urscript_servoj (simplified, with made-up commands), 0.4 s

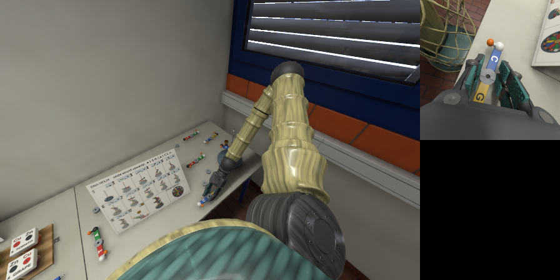R joints 120 57 -3 126 11 -14 29, 399 -308 38, -2 65 -76, 100 4 0, 33. Torso joints 787. Base. Head -42 43. Camera 112 -57 841, 54 -49 -68, -67 -74 0
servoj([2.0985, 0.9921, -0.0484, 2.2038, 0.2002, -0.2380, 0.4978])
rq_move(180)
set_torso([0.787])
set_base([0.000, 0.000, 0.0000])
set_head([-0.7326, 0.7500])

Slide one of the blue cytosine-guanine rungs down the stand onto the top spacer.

servoj([2.2466, 0.8706, -0.1549, 2.2426, 0.1700, -0.3470, 0.5001])
rq_move(203)
